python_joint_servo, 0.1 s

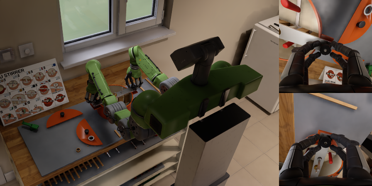R joints -6 34 39 35 128 137 -63, 649 -140 145, 0 1 -100, -96 -29 0, 26, tips 18 -21 146, 18 21 147, -18 21 146, -18 -21 146. L joints -6 40 20 53 120 147 55, 649 140 144, 0 0 -100, -33 94 0, 27, tips 18 21 147, 18 -21 147, -18 -21 147, -18 21 146. Torso joints 729. Base. Camera -540 739 1367, 59 -47 -65, -57 -82 7
right.servo_j([-0.099, 0.592, 0.679, 0.610, 2.241, 2.393, -1.096])
right.gripper.move(0.026)
right.move_thumb(0.018, -0.021, 0.146)
right.move_index(0.018, 0.021, 0.147)
right.move_middle(-0.018, 0.021, 0.146)
right.move_ring(-0.018, -0.021, 0.146)
left.servo_j([-0.102, 0.702, 0.344, 0.919, 2.098, 2.574, 0.967])
left.gripper.move(0.027)
left.move_thumb(0.018, 0.021, 0.147)
left.move_index(0.018, -0.021, 0.147)
left.move_middle(-0.018, -0.021, 0.147)
left.move_ring(-0.018, 0.021, 0.146)
torso.move(0.729)
base.move(0.000, 0.000, 0.000)

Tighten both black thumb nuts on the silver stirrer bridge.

right.servo_j([-0.102, 0.580, 0.741, 0.535, 2.262, 2.352, -1.553])
right.gripper.move(0.027)
right.move_thumb(0.019, -0.021, 0.147)
right.move_index(0.018, 0.021, 0.146)
left.servo_j([-0.101, 0.730, 0.274, 0.973, 2.074, 2.605, 1.431])
left.gripper.move(0.026)
left.move_thumb(0.018, 0.022, 0.147)
left.move_ring(-0.018, 0.021, 0.147)
